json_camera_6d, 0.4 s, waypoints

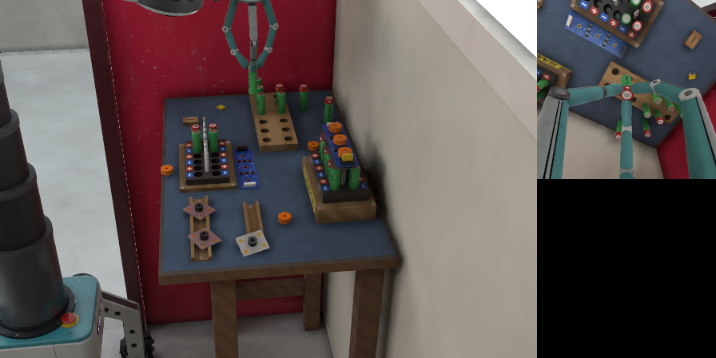R -34 -239 1492, 1 83 55, -11 -55 83, 14, tips 0 -12 199, 11 7 199, -12 7 199. Camera 804, -1 -84 -55
{"arm": {"position": [-0.034, -0.239, 1.492], "rotation": [-0.994, 0.071, -0.082, -0.108, -0.546, 0.831], "gripper": 0.014, "thumb": [0.000, -0.012, 0.199], "index": [0.011, 0.007, 0.199], "middle": [-0.012, 0.007, 0.199]}}

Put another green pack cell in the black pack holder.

{"arm": {"position": [-0.103, -0.183, 1.445], "rotation": [-0.995, 0.062, -0.077, -0.099, -0.544, 0.833], "gripper": 0.001, "thumb": [0.000, -0.005, 0.196], "index": [0.001, 0.001, 0.195], "middle": [-0.001, 0.001, 0.195]}}
